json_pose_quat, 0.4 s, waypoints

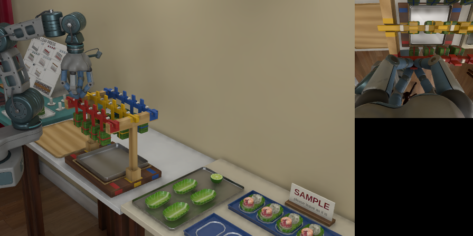R 397 -20 317, -1 0 -100, -38 -93 0, 10, tips 0 -14 156, 14 0 156, 0 15 156, -14 0 156. Base. Camera 234 -1571 879, 31 87 -39, 95 -32 3
{"arm": {"position": [0.397, -0.020, 0.317], "rotation": [0.000, 0.981, -0.192, -0.003], "gripper": 0.010, "thumb": [0.000, -0.014, 0.156], "index": [0.014, 0.000, 0.156], "middle": [0.000, 0.015, 0.156], "ring": [-0.014, 0.000, 0.156]}, "base": [0.000, 0.000, 0.000]}

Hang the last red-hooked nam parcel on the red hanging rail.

{"arm": {"position": [0.398, -0.019, 0.305], "rotation": [0.000, 0.981, -0.192, -0.001], "gripper": 0.018, "thumb": [0.000, -0.019, 0.156], "index": [0.019, 0.000, 0.156], "middle": [0.000, 0.020, 0.156], "ring": [-0.019, 0.000, 0.157]}}
